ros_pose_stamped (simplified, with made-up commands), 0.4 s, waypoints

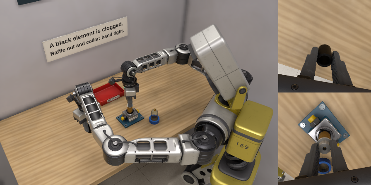R 492 13 112, 0 0 -100, 65 -76 0, 21. L 540 262 137, 0 0 -100, -19 -98 0, 25. Base. Camera -87 854 1047, 40 -65 -65, -85 -53 1
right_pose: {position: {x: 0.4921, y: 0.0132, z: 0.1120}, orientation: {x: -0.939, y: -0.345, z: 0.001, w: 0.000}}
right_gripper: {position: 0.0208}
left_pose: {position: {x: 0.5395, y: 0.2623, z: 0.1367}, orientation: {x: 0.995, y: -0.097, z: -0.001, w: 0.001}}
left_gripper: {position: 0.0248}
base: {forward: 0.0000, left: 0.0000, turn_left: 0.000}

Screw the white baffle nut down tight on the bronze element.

right_pose: {position: {x: 0.4920, y: 0.0131, z: 0.1119}, orientation: {x: -0.997, y: 0.077, z: 0.001, w: 0.001}}
right_gripper: {position: 0.0128}
left_pose: {position: {x: 0.5395, y: 0.2622, z: 0.1369}, orientation: {x: 0.995, y: -0.097, z: -0.001, w: 0.001}}
left_gripper: {position: 0.0190}
base: {forward: 0.0001, left: 0.0000, turn_left: 0.000}
